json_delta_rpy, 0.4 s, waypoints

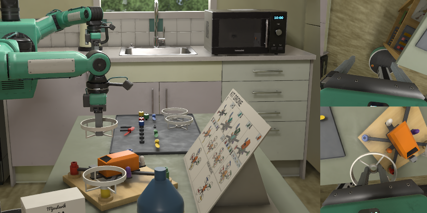R 317 -633 924, -1 0 -100, -15 -99 0, 28. L 417 276 1023, 0 0 -100, 0 -100 0, 110. Base. Camera 158 -2013 1341, 24 94 -24, 97 -25 -1

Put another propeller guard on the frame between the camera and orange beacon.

{"right": {"position": {"x": -72.2, "y": -55.8, "z": -7.4}, "rotation": {"roll": -0.2, "pitch": 0.3, "yaw": -13.0}, "grip": 0.16}, "left": {"position": {"x": 0.1, "y": 0.0, "z": 0.0}}, "base": {"forward": -0.1, "left": 0.2, "turn_left": 0.0}}
